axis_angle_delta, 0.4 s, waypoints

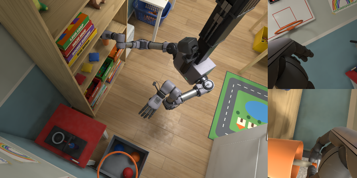R 479 -714 305, -17 -85 -49, 96 -26 12, 0, tips 16 34 109, 21 54 110, 5 44 67, -12 41 60, -27 38 55. L 626 128 481, 52 -2 -86, -80 -37 -47, 96, tips 15 12 123, 26 -105 124, 5 -106 125, -16 -106 122, -40 -102 103. Base. Camera 941 339 1639, -27 -30 -92, -83 56 6

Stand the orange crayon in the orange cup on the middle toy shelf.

right position: -0.1 -0.1 -1.1; rotation: 0.97 0.22 0.04 2.0; thumb: 0.1 0.4 -0.2; index: 0.0 -0.3 -0.1; middle: 0.0 0.0 0.0; ring: 0.0 0.0 0.0; little: 0.0 0.0 0.0
left position: 0.0 0.0 0.0
base: 0.0 0.0 0.0
